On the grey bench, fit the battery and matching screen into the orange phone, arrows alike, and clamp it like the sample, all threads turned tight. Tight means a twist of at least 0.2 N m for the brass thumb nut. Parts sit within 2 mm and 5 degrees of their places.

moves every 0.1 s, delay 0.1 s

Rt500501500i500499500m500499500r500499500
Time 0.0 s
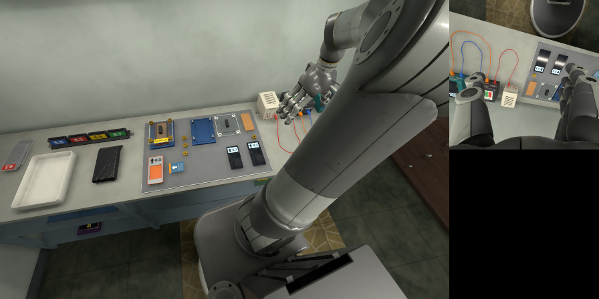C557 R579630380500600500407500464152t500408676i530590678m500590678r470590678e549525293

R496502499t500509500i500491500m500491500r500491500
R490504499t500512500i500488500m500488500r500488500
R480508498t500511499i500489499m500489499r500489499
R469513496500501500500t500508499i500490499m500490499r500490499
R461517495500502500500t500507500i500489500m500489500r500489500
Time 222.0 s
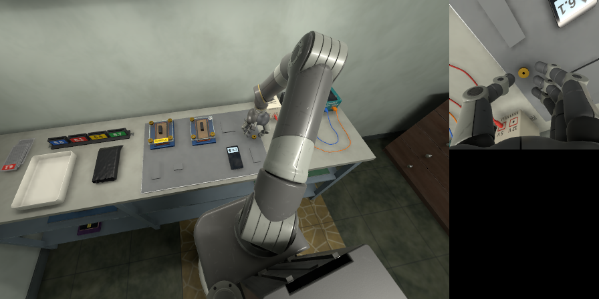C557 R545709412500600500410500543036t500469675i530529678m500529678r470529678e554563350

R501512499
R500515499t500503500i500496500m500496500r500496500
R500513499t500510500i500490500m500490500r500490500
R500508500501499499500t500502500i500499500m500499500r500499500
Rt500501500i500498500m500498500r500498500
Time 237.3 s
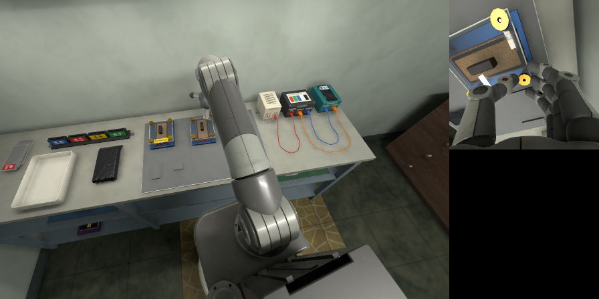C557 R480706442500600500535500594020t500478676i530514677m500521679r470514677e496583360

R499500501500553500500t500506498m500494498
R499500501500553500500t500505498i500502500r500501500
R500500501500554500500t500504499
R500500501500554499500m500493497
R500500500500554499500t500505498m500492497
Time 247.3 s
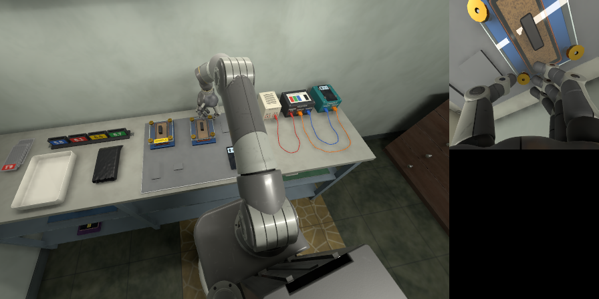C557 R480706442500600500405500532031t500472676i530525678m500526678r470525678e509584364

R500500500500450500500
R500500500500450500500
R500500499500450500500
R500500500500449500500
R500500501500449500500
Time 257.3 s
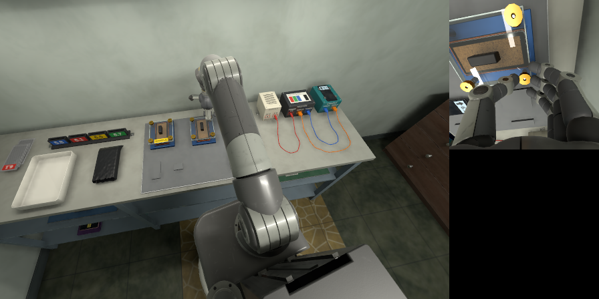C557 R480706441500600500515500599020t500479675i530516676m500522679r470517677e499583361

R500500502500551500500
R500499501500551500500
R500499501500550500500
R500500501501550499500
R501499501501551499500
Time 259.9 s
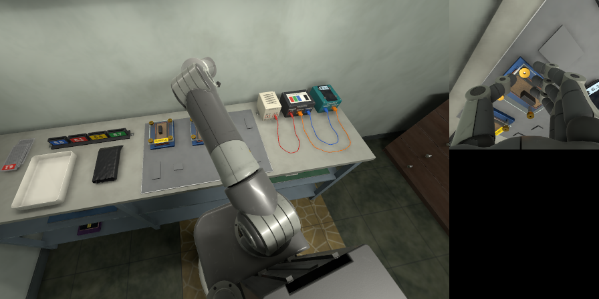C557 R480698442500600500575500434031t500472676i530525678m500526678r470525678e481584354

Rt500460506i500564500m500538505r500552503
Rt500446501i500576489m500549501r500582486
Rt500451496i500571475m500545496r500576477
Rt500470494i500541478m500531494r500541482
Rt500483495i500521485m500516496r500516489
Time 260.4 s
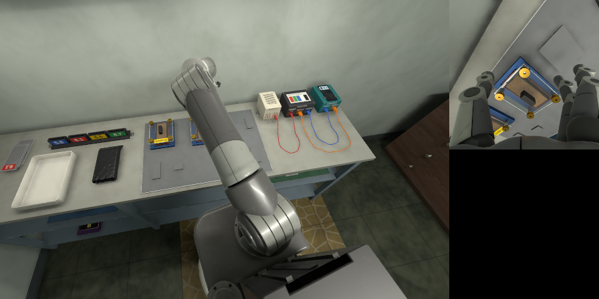C557 R480699442500600500575500434138t500418680i530611668m500580681r470612667e481584354

Rt500491496i500509493r500510492
Rt500495498
R500500500500491500500t500506499m500493500
R500500500500471500500t500511500m500488500
R501500500500457500500t500511499
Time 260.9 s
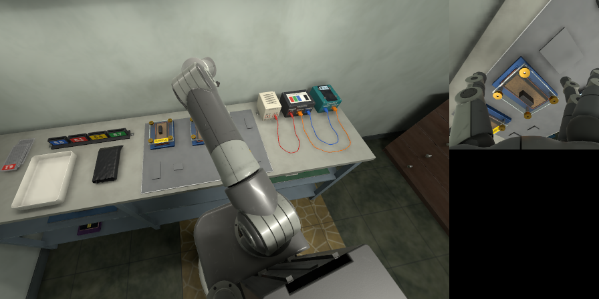C557 R480699442500600500583500444151t500412677i530625657m500585679r470624657e482584354

R501499500500452500500t500509499m500490499
R500499500500452500500t500507499m500490499
R499500500500453500500t500507500m500489500
R500500500500452500500t500507500m500488500
R500500500500452500500t500507500m500488500
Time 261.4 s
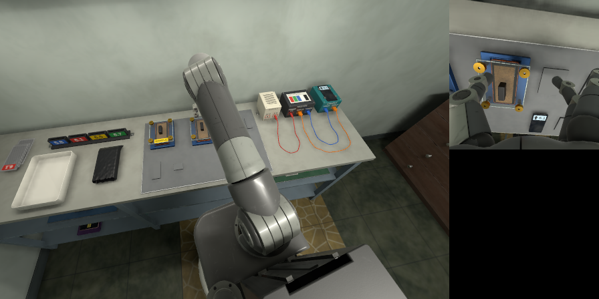C557 R480699442500600500591500541117t500426676i530625657m500566678r470624658e490580356

R501500500500453500500t500507500m500488500
R501500500500453500500t500508500m500488500
R500499500500452500500t500508500m500488500
R500499500500452500500t500509500m500488500
R500500500500453500500t500509500m500488500
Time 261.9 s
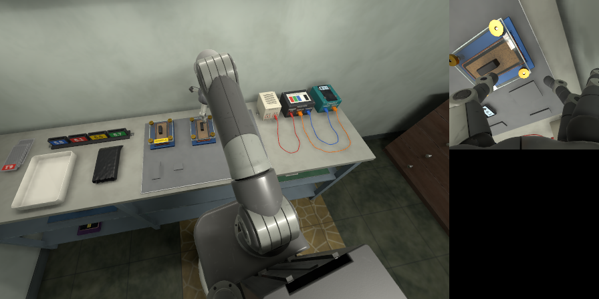C557 R480698442500600501530499595091t500435676i530625657m500550678r470624658e496579358

R500500499499453500500t500510500m500488500
R500500499499452500500t500510500m500488500
R500500500500452500500t500510500m500488500
R501500500500453500500t500510500m500489500
R500500500500453500500t500511500m500495500
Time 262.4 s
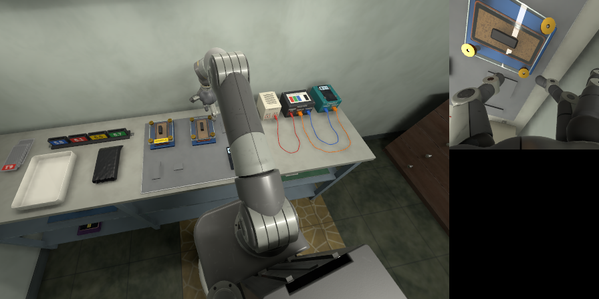C557 R480698442500600500441500581060t500449676i530625657m500532678r470624658e504578360

R499500499500461500500t500512500m500496500
R498500496500477500500t500512500
R496500493500488500500t500513500
R495500491500490500500t500503499m500497499
R494500489500487501500t500509497i500497502m500486495r500498501
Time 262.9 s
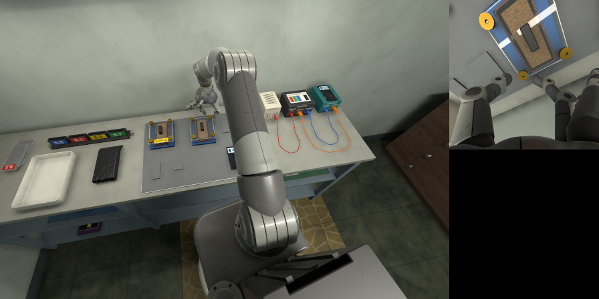C557 R479699440500600501408500540039t500465677i530625657m500527678r470624658e508577361

R493500487500484501500t500506499i500499500m500501500r500501499
R493499487500483500500t500509498i500498502m500491497r500499500
R492500486500482500500t500500501i500502498m500507502r500504496
R492500487500482501500t500500501r500505496
R493499487499483501500r500503497
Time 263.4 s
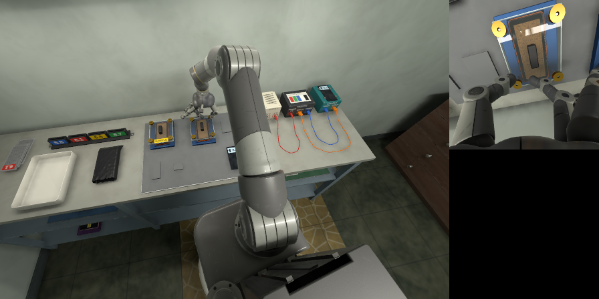C557 R475699432499600501400499508027t500471675i530623658m500521676r470620661e510573359

R493500486499483501500i500505496r500505496
R492500486500482501500i500505496r500502498
R492500486500482500500
R492499487500483500500
R492500487499482501500
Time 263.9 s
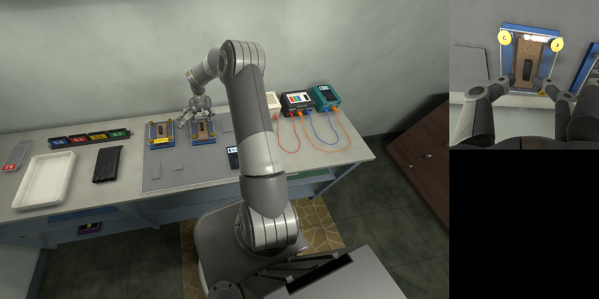C557 R470698425498600500403498474032t500471676i530624657m500526678r470625657e511570358

R493500486499482501500
R493500487500483501500
R492500487500483500500
R492500487499482500500
R492500486499482501500
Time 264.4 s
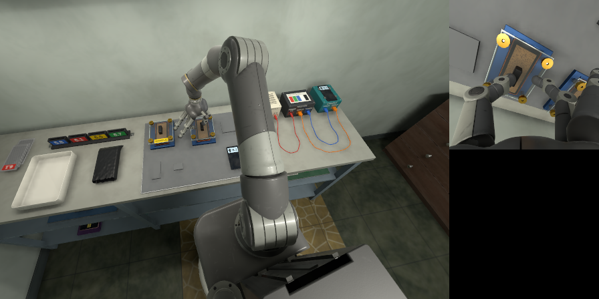C557 R466698418497600498418497443032t500471676i530625657m500526678r470625657e513567357

R493499487499483501500
R492499486499482500500
R491500486499482500500
R492501487499483500500
R493500488499484500500
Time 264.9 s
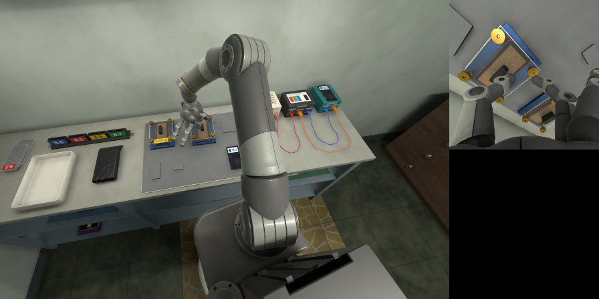C557 R461698410497600496443495418032t500471676i530625657m500526678r470625657e513566356

R494500490500487501500
R495500492500491501500
R498500494499495500500
R499501497
R499503499500502500500
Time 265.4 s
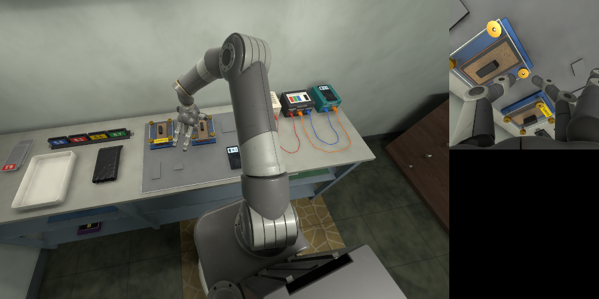C557 R459698405498600494459494409032t500471676i530625657m500526678r470625657e513566356

R500505500500505500500
R500508500500506500500
R500508500500505500500
R500504500
hold
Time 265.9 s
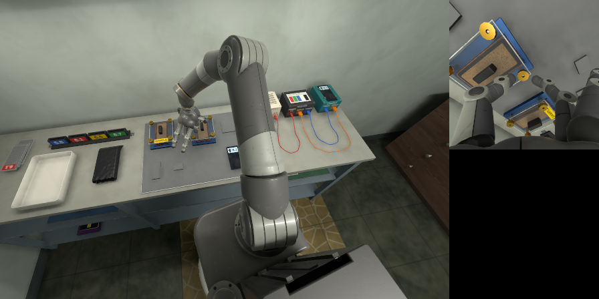C557 R459702405498600494452494412032t500471676i530625657m500526678r470625657e512567356

hold
hold
R499503500
R499506500
R499508501
R500509500
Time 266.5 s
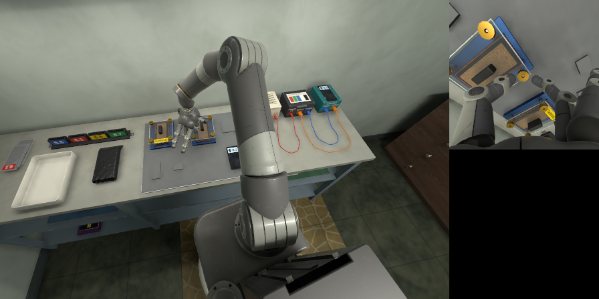C557 R458703405497600494452494412032t500471676i530625657m500526678r470625657e512569357

R501508500t500504499i500499501m500495499r500498502
R501505500t500501500i500500499m500501500r500500501
R500502500t500505499i500499501m500494499r500498502
Rt500500501i500501499m500502501r500500499
Rr500501499
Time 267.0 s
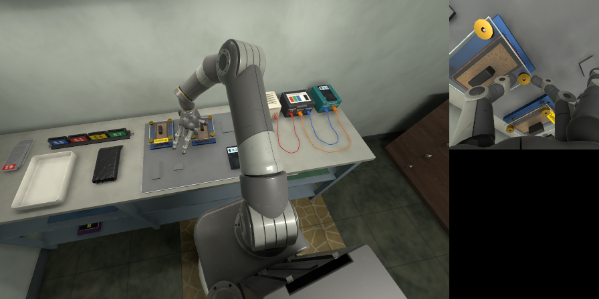C557 R458706406498600495452494412027t500473675i530625657m500523677r470623659e511570358

Rt500502501m500498501
Rt500504500m500496500
Rt500505500m500495500
Rt500502500m500499500
Rt500508497i500500499m500486495r500500499
Rt500518493i500497503m500472488r500497503
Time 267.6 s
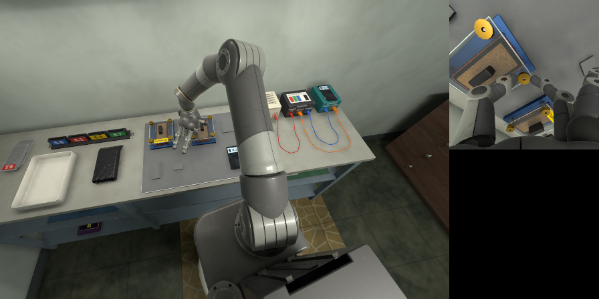C557 R458706406498600495452494412024t500475676i530623659m500523678r470623659e511570358

Rt500525489i500494505m500462481r500493506
Ri500493506r500492506
R500501500500502500500t500525489i500492506r500492506
R501501500500508500500i500493505r500493505
R501501499500515500500i500495503r500493505
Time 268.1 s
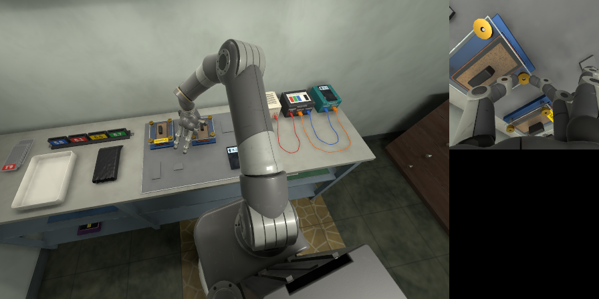C557 R458706406497600495451494413020t500477675i530613667m500520677r470613667e511570358

R501501499500519500500
R501501499500519500500
R501501499500519500500t500524490r500500499
R501501499500519500500
R500502499500519500500i500505497r500500499
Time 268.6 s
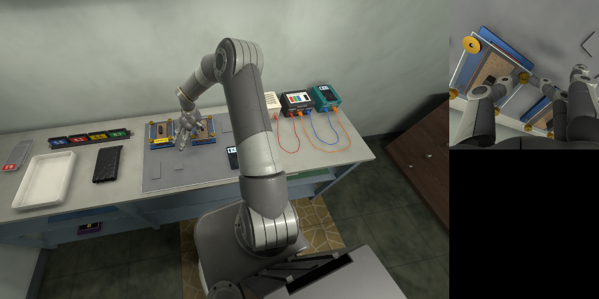C557 R458706406495600497423494436017t500478675i530602674m500518677r470606671e509567356

R500504499500520500500t500520492m500471486r500494503
R501506500499519500500t500512495i500506496r500492504
R501506500499519500500m500473486r500492504
R501506500499520500500t500513494m500472485r500494503
R501506499500520500500t500514494m500471484
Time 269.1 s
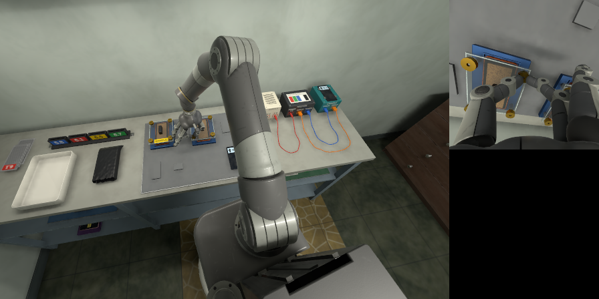C557 R458705406495600498407494465005t500486672i530606672m500514676r470600674e506565354

R500506499500520500500
R500506499499519500500
R500506499499519501500i500503498m500470484r500498501
R501506499500519501500
R500506499500512500500
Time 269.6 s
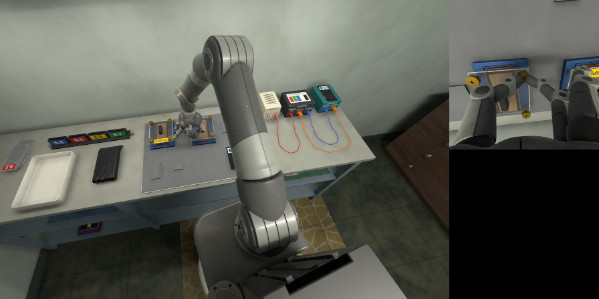C557 R458705406494600501400494500005t500486672i530605672m500514676r470596676e503564352

R500506499499505500500
hold
hold
R500504499t500512495i500505496m500474486r500503499
R500502499t500502499i500510493m500489494r500514492
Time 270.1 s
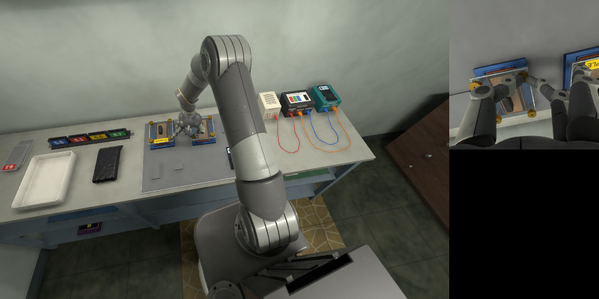C557 R458705406494600501401494510005t500486672i530605672m500514676r470595676e501563351

R501501499t500490503i500517487m500506501r500520488
R501499499t500486504m500513502r500525483
R500494499t500483505i500511492m500515503r500518487
R500489501500500500500t500484504m500510502
R499481504500496500500t500494501i500505496m500503501
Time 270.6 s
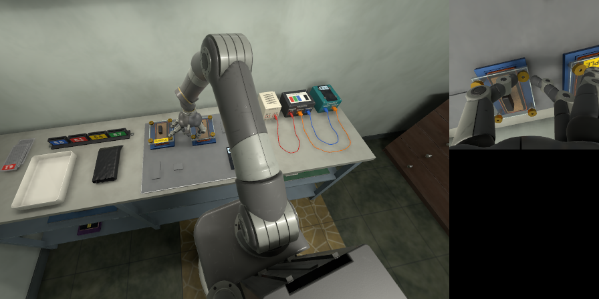C557 R458703406494600501401494511029t500473676i530619662m500525678r470622659e502562350

R499477508500492500500t500499500i500505496
R498479517500488500500t500502499r500501499
R496485524500485500500
R495495529500484500500t500502500
R494502532500484500500i500501499
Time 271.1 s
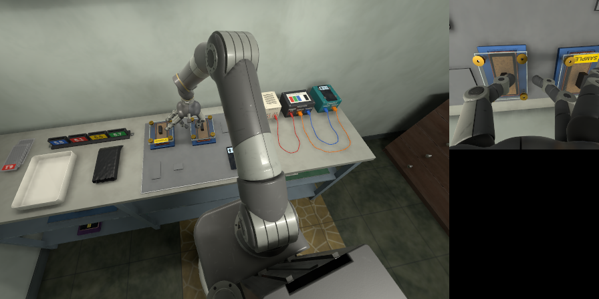C557 R457693414494600500401494490033t500470676i530624658m500527678r470624657e505561351

R495506532500484500500t500501500
R495508532500484500500
R495510530500484500500i500502498
R495510528501486500500
R496510522501490500500
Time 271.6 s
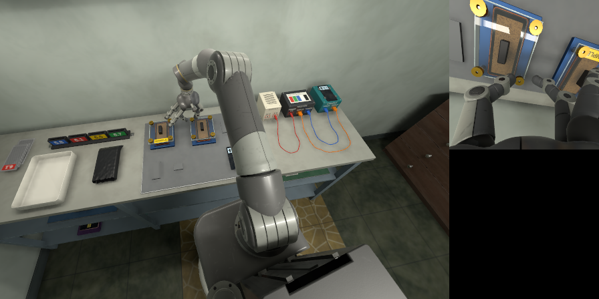C557 R454697431495600497409494460032t500471676i530623659m500526678r470625657e504578360

R497510516501494500500
R498509508501499501500
R499506503500503501500
R500503501500503500500
R500501500
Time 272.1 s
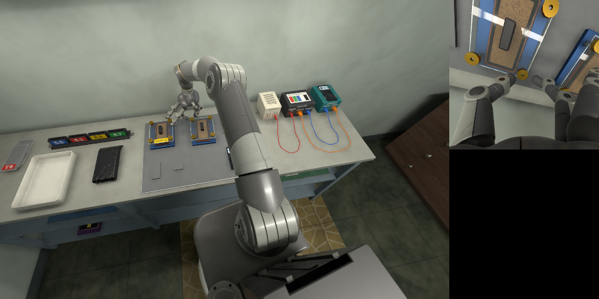C557 R453701438495600497411494455032t500471676i530623659m500526678r470625657e502588364

hold
hold
R501503500
R501506500
R501509500
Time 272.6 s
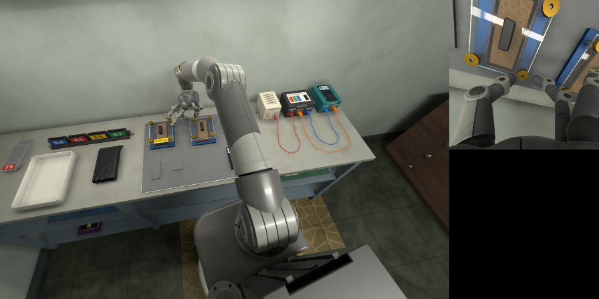C557 R453703437495600497411494456032t500471676i530623659m500526678r470625657e502589364

R501509500t500501500i500502498m500498500
R500508499i500503497m500499500
R500505500
hold
hold
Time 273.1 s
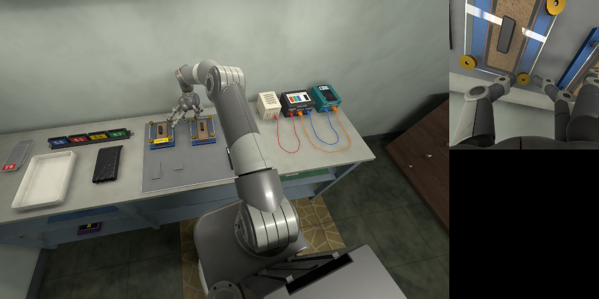C557 R453706438495600497411494456030t500472676i530623659m500525678r470625657e502591364

Rt500504500i500502498m500495500
Rt500505500
Rm500494500
Rt500500501m500499499
Rt500508497i500501499m500485494r500497503
Rt500518493i500498502m500471487r500493506
